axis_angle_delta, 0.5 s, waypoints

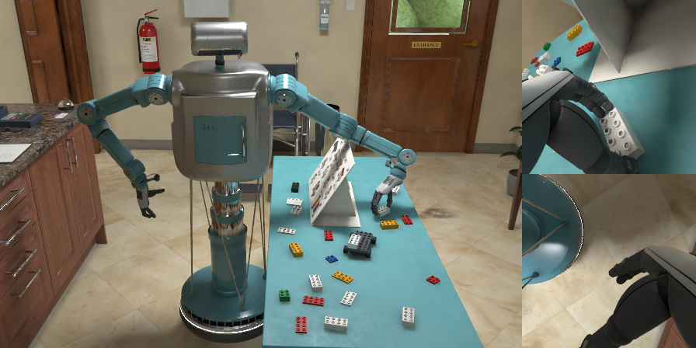R -3 -303 698, -73 41 -55, 45 -33 -83, 96, tips 15 -12 123, 21 106 124, 4 106 125. L 101 641 746, 0 0 -100, -66 75 -1, 69, tips 15 -5 124, 21 -89 125, 4 -90 126. Base. Camera 1968 237 1707, -91 -4 -40, -4 100 0

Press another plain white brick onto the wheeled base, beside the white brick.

right position: 0.0 0.0 0.0; thumb: 0.0 0.0 0.0; index: 0.0 0.0 0.0; middle: 0.0 0.0 0.0
left position: 0.0 0.0 -0.3; rotation: 0.72 0.69 -0.11 0.2; gripper: 4.3; thumb: 0.2 -3.2 -0.4; index: 0.0 2.2 -0.2; middle: 0.0 1.3 -0.1
base: 0.0 0.0 0.0
